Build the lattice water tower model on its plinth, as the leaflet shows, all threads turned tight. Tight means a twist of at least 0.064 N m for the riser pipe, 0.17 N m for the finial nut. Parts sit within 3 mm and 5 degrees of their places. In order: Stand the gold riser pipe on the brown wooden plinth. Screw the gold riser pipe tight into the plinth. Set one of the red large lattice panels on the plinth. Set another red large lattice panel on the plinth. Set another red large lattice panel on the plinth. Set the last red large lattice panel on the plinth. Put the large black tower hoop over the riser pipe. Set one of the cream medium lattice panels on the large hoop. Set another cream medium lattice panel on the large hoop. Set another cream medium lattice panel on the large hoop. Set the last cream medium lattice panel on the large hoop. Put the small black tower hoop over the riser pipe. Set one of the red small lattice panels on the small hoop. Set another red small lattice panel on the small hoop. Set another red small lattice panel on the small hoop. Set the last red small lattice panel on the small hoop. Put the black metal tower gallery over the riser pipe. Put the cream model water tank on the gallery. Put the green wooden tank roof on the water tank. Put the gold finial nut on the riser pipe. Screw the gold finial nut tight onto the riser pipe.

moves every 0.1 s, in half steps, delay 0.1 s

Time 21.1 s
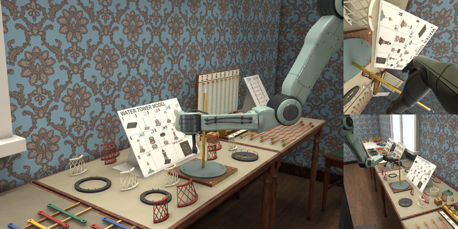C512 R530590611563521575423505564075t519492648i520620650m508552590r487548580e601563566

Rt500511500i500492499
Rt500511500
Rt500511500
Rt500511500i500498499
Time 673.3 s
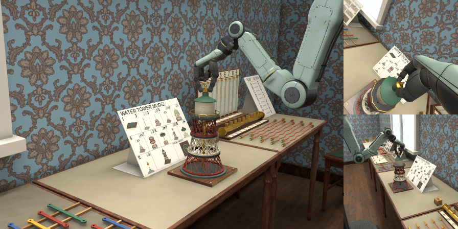C512 R536552619500600500407500538007t515537649i525573650m508554584r486550575e612548563

Rt503499500i496501500
Rt501496500i498504500
Rt501495500i500505500
Rt497497500i504503500
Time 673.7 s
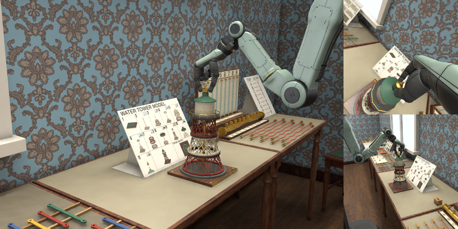C512 R536552619500600500407500538012t519534649i521576650m508554584r486550575e612548563

Rt490501500i509499500
Rt485506500i513494500
Rt486508499i513492499
Rt493509499i507492499
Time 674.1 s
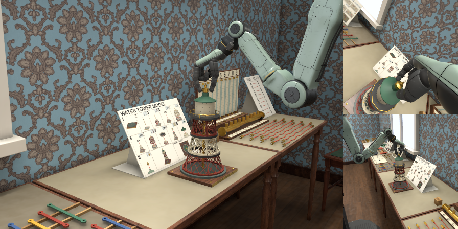C512 R536552619500600500407500538010t507535649i533575651m508554584r486550575e612548563

Rt502509499i499491498
Rt508511500i494489498
Rt509510499i494489497
Rt509506500i495493498
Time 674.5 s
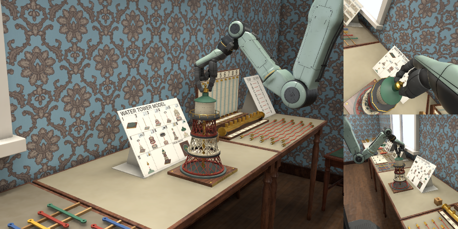C512 R536552619500600500407500538000t505543648i535567650m508554584r486550575e612548563

Rt510505499
Rt511505499i495493497
Rt512506498i494493496
Rt512507497i493493496
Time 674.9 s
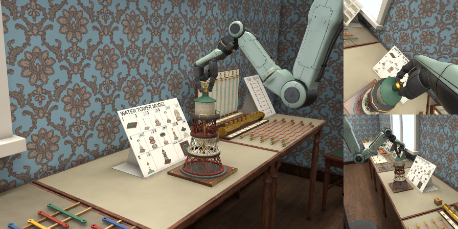C512 R536552619500600500407500538001t507541649i533569650m508554584r486550575e612548563

Rt512508497i493492496
Rt512509497i495491497
Ri496490497
Rt508511497
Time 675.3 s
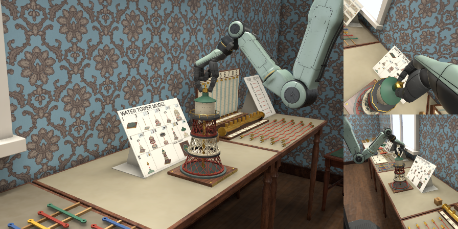C512 R536552619500600500407500538008t516537648i524573650m508554584r486550575e612548563

Rt502498500i498502500
Rt501495500i500505500
Rt498495500i502504500
Rt492498500i507501500
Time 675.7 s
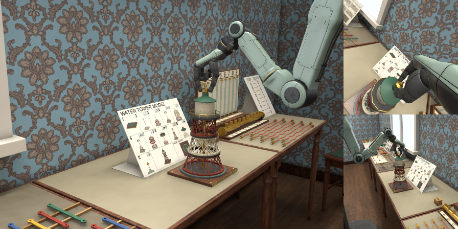C512 R536552619500600500407500538013t520533648i521577650m508554584r486550575e612548563

R500500500t486503500i512497500
Rt485508500i514493500
Rt490509500i509492500
Rt499510500i502491499
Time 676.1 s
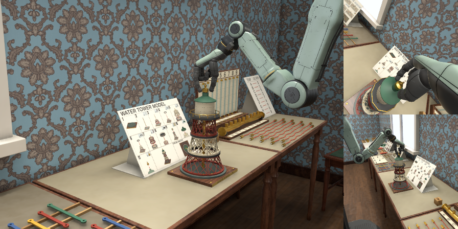C512 R536552619500600500407500538008t504537649i536573651m508554584r486550575e612548563

Rt507511499i496489497
Rt510511498i494489496
Rt510506499i495492497
Ri495493497
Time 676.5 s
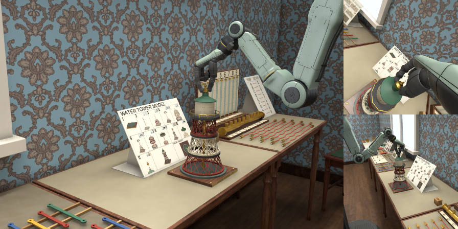C512 R536552619500600500407500538000t505544648i536567650m508554584r486550575e612548563

Rt510505499i494493497
Rt511506499i494493497
Rt512506498i494493497
Rt512508497i494492496
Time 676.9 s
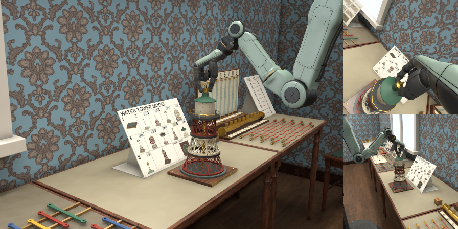C512 R536552619500600500407500538003t509540649i531570650m508554584r486550575e612548563

Rt512509497i494491496
Rt511510497i495490497
Ri497490497
Rt503499500i497501500
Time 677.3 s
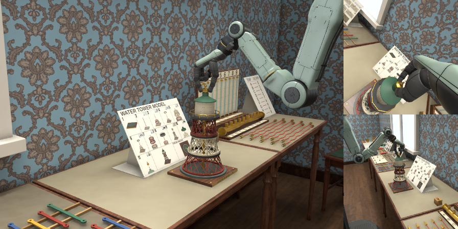C512 R536552619500600500407500538008t518537649i523574651m508554584r486550575e612548563

Rt501496500i499504500
Rt499495500i500504500
Rt495497500i505502500
Rt489501500i511499500
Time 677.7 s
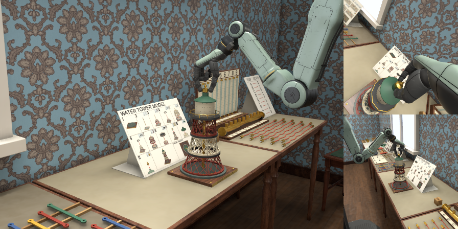C512 R536552619500600500407500538014t519532649i521577651m508554584r486550575e612548563

Rt485506500i514494500
Rt487509499i512492499
Rt495509499i505492499
Rt504510499i498491498
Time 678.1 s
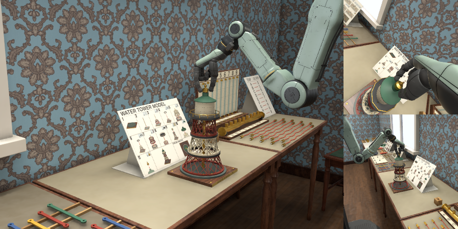C512 R536552619500600500407500538005t503539648i537571650m508554584r486550575e612548563

Rt509511499i494489497
Rt510507500i494492498
Rt509506500
Rt510506499i495493497
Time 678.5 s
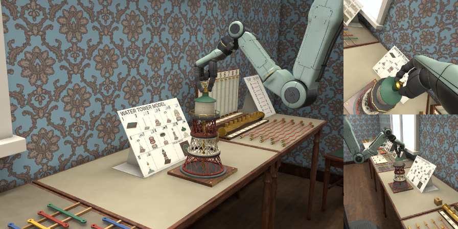C512 R536552619500600500407500538000t506543649i534568650m508554584r486550575e612548563

Rt510506499i494493497
R500502500t511506498
Rt512507497i494492496
Rt512508497i494492496
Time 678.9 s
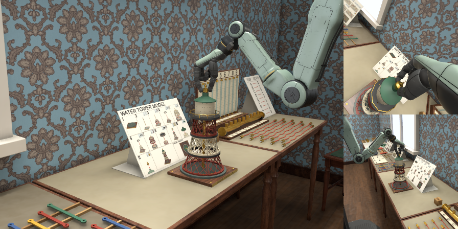C512 R536552619500600500407500538004t510539649i530571651m508554584r486550575e612548563

Rt512509497i494491496
Ri496490497
Rt504499500i497501500
Rt502497500i499503500
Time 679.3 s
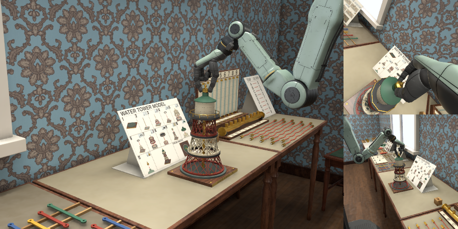C512 R536552619500600500407500538008t518536649i522574650m508554584r486550575e612548563

Rt501495500i500505500
Rt498496500i503503500
Rt491500500i508500500
Rt486505500i513495500
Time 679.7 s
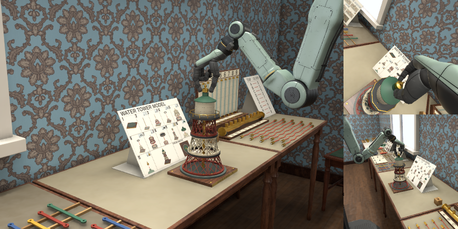C512 R536552619500600500407500538015t518532649i523578650m508554584r486550575e612548563

Rt485508500i513492500
Rt492509500i508492500
Rt500509499i500491498
Rt508511499i495489497
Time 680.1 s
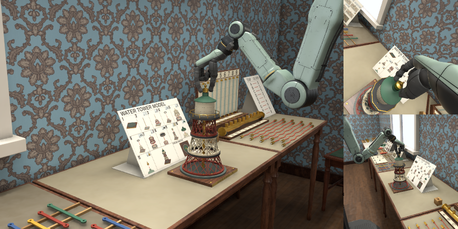C512 R536552619500600500407500538003t503540649i538570650m508554584r486550575e612548563

Rt509511499i493489497
Rt510506500i495492498
Ri495493497
Rt510506499i495493497
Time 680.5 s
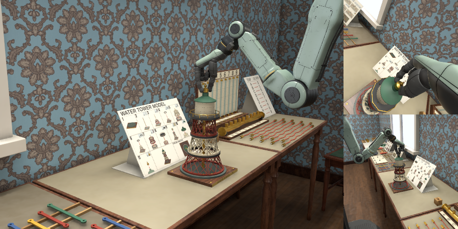C512 R536552619500600500407500538000t506542649i534568650m508554584r486550575e612548563

Rt511506498i494493497
Rt512507497i494493496
Rt512508497i494492496
Rt511509497i494491496
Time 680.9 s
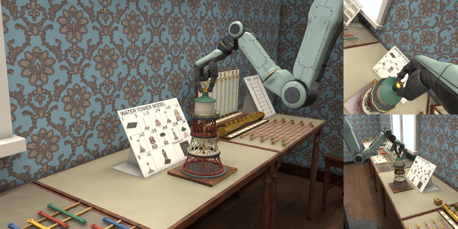C512 R536552619500600500407500538005t512538649i529571650m508554584r486550575e612548563

Rt510510497i495490497
Rt509511497
Rt503498500i498502500
Rt501495500i500505500
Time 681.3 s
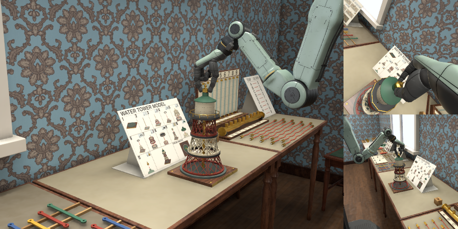C512 R536552619500600500407500538008t520536649i521574650m508554584r486550575e612548563

Rt499495500i501504500
Rt494498500i506502500
Rt487503500i511498500
Rt484507500i514493500
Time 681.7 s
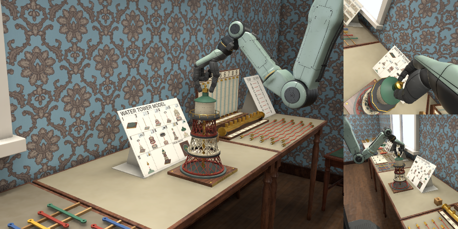C512 R536552619500600500407500538015t516532649i525578651m508554584r486550575e612548563

Rt489509499i511492499
Rt497509499i504491499
Rt505510499i497490498
Rt509511499i493489497
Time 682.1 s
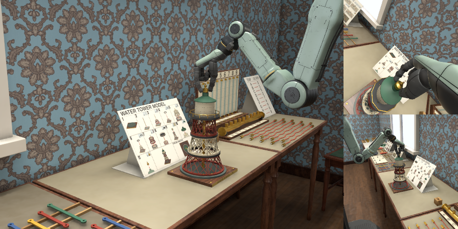C512 R536552619500600500407500538000t504542648i537568650m508554584r486550575e612548563

Rt510506500i494492498
hold
Rt510506499i495493497
Rt511506498i495493496
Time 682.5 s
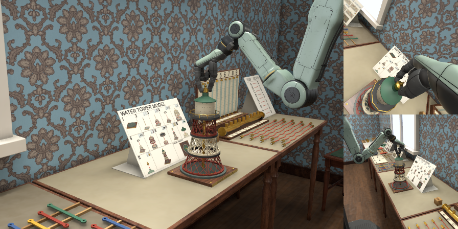C512 R536552619500600500407500538000t507542649i534568651m508554584r486550575e612548563

Rt512507498i494493496
Rt512507497i494492496
Rt512508497i494492496
Rt511510497i495491497
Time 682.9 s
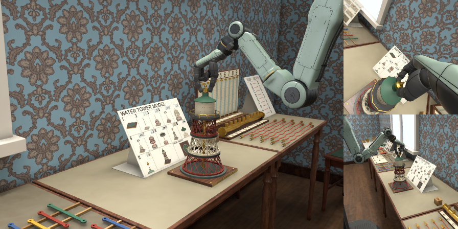C512 R536552619500600500407500538006t513538648i528572650m508554584r486550575e612548563

Rt509511497i496490497
Rt503499500i496501500
Rt501496500i498503500
Rt500495500i500504500
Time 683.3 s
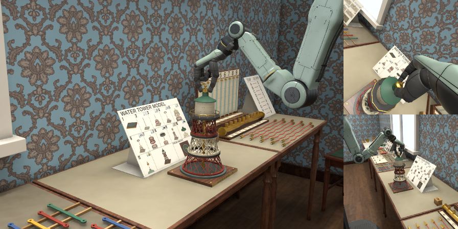C512 R536552619500600500407500538010t519536649i521575650m508554584r486550575e612548563

Rt497497500i504503500
Rt491500500i510500500
Rt486505500i514495500
Rt486508500i513492500
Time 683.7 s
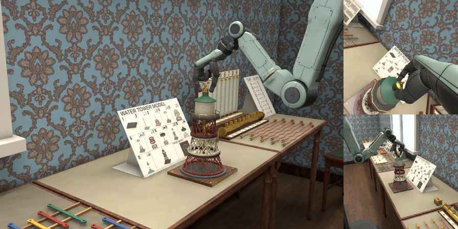C512 R536552619500600500407500538014t513533649i528577650m508554584r486550575e612548563

Rt492509499i506492499
Rt502510499i499491498
Rt508511499i494489497
Rt509510499i494489497
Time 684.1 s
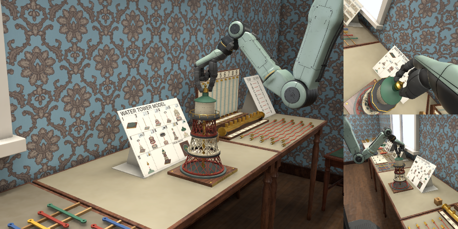C512 R536552619500600500407500538000t504543648i536567649m508554584r486550575e612548563

Rt509506500i495492498
Rt510506499i495493497
Rt511506499i495493497
Rt511506498i494493497
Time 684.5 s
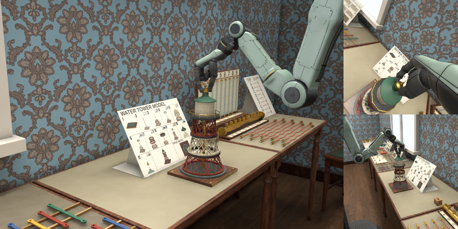C512 R536552619500600500407500538001t507541649i533568650m508554584r486550575e612548563

Rt512507498i494493497
Rt512508497i493492496
Rt511510497i494491496
Rt510511497
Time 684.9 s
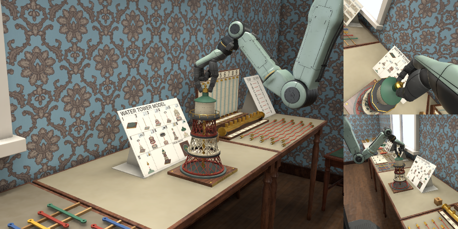C512 R536552619500600500407500538007t514537649i525573650m508554584r486550575e612548563

Ri498490497
Rt502498500i498503500
Rt501495500i499505500
Rt499495500i502504500
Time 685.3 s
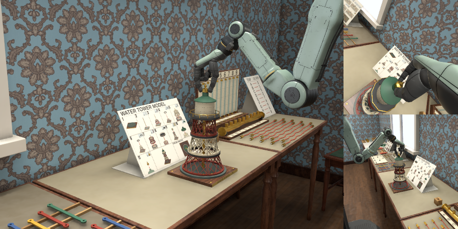C512 R536552619500600500407500538010t519535649i521575650m508554584r486550575e612548563

Rt493498500i507501500
R500500500t487503500i513497500
Rt485508500i514493500
Rt490509499i510492499
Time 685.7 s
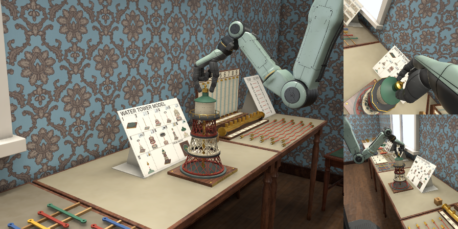C512 R536552619500600500407500538012t509534649i531576650m508554584r486550575e612548563

Rt498510499i502491499
Rt506511499i496490498
Rt509511499i493489497
Rt510506500i495492498
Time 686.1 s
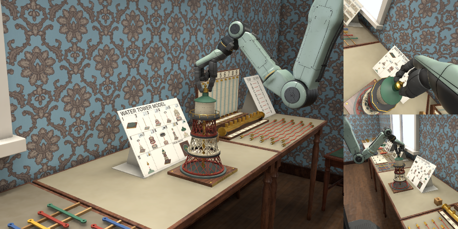C512 R536552619500600500407500538000t504543648i536567650m508554584r486550575e612548563

Ri495493497
Rt510505499i495493497
Rt511506498i494493496
Rt512506498i494493497
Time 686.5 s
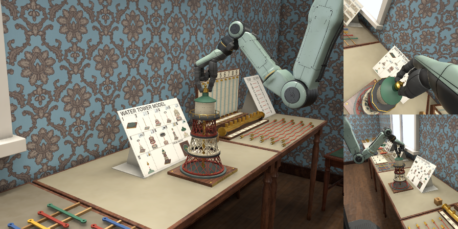C512 R536552619500600500407500538001t507541649i533569650m508554584r486550575e612548563

Rt512507497i493492496
Rt512509497i494491497
Rt511510497i495491497
Rt509511497i497490497
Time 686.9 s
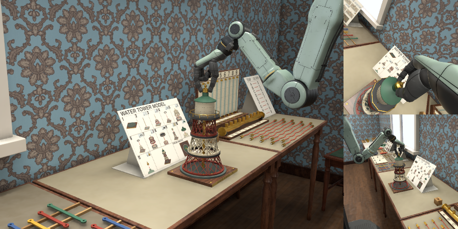C512 R536552619500600500407500538007t514537649i525573650m508554584r486550575e612548563

Rt503499500i497501500
Rt501496500i499504500
Rt500495500i501504500
Rt495497499i505502499
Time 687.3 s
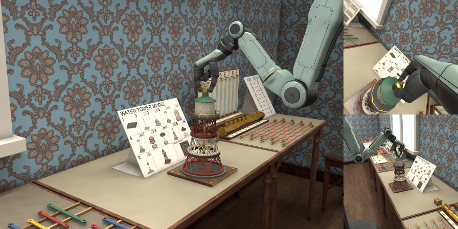C512 R536552619500600500407500538012t519534649i521576651m508554584r486550575e612548563

Rt489501500i511499500
Rt485506500i514495500
Rt487508500i512492500
Rt495509499i505492499
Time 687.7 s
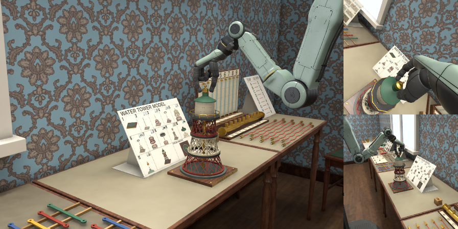C512 R536552619500600500407500538010t506535649i535575650m508554584r486550575e612548563

Rt503510499i497490498
Rt509511499i494489497
Rt510507500i494492498
hold
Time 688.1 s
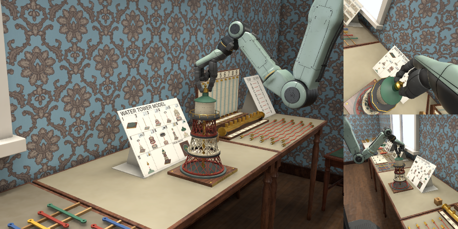C512 R536552619500600500407500538000t505543648i535567650m508554584r486550575e612548563

Rt510506499i495493497
Rt510506499i495493497
Rt511507498i494493497
Rt511507497i493493496
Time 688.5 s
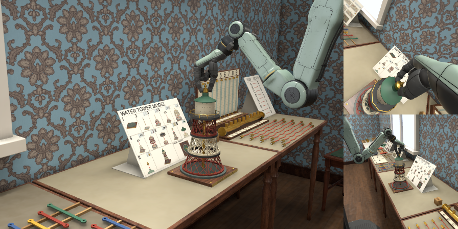C512 R536552619500600500407500538003t509540649i532570650m508554584r486550575e612548563

Rt512508497i494492496
Rt511510497i495491497
Rt510511497i497490497
Rt504499500i497501500
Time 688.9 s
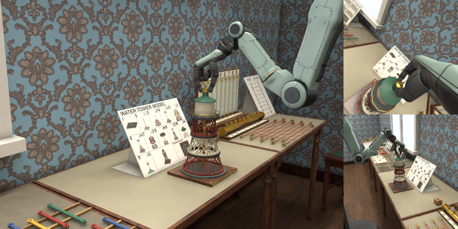C512 R536552619500600500407500538008t517537649i523574650m508554584r486550575e612548563

Rt501497500i498503500
Rt500495500i499504500
Rt497496500i502503500
Rt491499500i508500500
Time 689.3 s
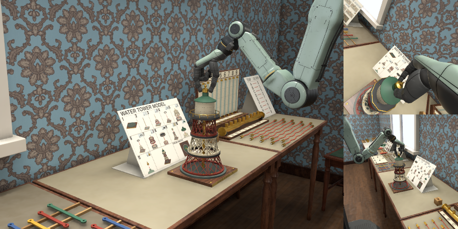C512 R536552619500600500407500538012t519534649i521577650m508554584r486550575e612548563

Rt486505500i513496500
Rt486508499i514492499
Rt492509499i508492499
Rt501509500i501491499
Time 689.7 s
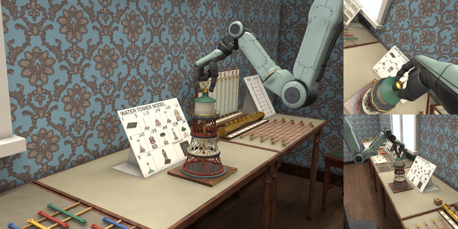C512 R536552619500600500407500538006t504537648i536572650m508554584r486550575e612548563

Rt507511500i495490498
Rt509511499i493489497
Rt510506500i495492498
Rt510505499i496493497
